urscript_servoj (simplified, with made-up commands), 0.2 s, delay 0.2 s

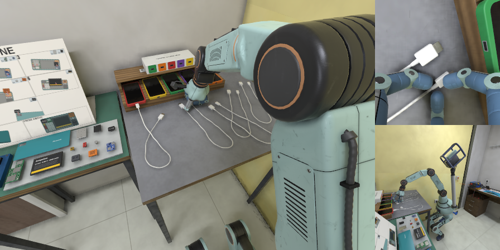R joints 8 15 90 13 41 33, 608 -48 4, 36 7 -93, 62 -76 18, 17, tips 0 -16 133, 15 8 133, -14 8 132. Torso joints 23. Base. Head -22 47. Camera 96 180 466, 63 -26 -73, -38 -92 0
servoj([0.1386, 0.2643, 1.5709, 0.2311, 0.7158, 0.5784])
rq_move(225)
set_thumb([0.000, -0.016, 0.133])
set_index([0.015, 0.008, 0.133])
set_middle([-0.014, 0.008, 0.132])
set_torso([0.023])
set_base([0.000, 0.000, 0.0000])
set_head([-0.3912, 0.8173])

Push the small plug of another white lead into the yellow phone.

servoj([0.1417, 0.2743, 1.5791, 0.2435, 0.6990, 0.5557])
rq_move(252)
set_thumb([0.000, -0.008, 0.133])
set_index([0.007, 0.004, 0.133])
set_middle([-0.007, 0.005, 0.133])
set_base([0.000, 0.000, -0.0001])
